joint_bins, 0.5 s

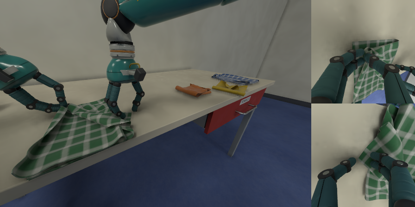R joints 111 23 -86 79 -86 76 124, 474 86 818, -2 3 -100, -72 70 4, 31, tips 0 -24 145, 12 24 147, -12 24 147. L joints 79 97 -75 116 -76 40 -29, 474 297 833, 25 -40 -88, 45 -76 48, 0, tips 0 11 146, 12 -5 147, -12 -3 147. Torso joints 414. Base. Head 0 26. Camera 192 0 975, 90 0 -44, 0 -100 0

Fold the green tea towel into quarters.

129 126 128 130 128 128 132 29 128 135 128 128 121 128 128 121 128 128 128 128 128 128 128 128 0 128 128 128 128 128 128 128 128 128 128 128 128 128 128 128
